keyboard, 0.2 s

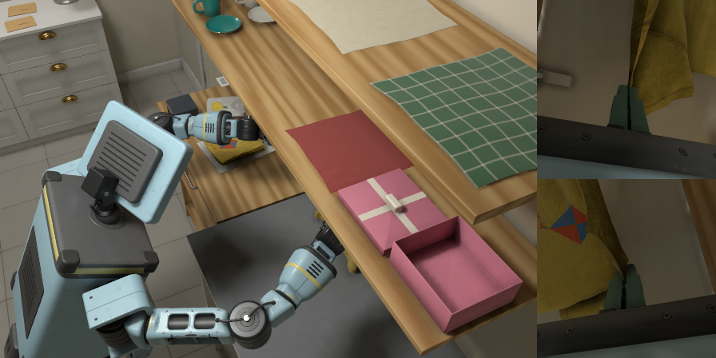R 253 1076 1023, 51 6 86, 8 -100 3, 3. L 118 1110 1325, 100 8 -1, -8 100 -4, 1. Base. Camera 1449, -2 71 71, 100 2 0

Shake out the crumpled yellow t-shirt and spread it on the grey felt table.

R> x2 L> x1
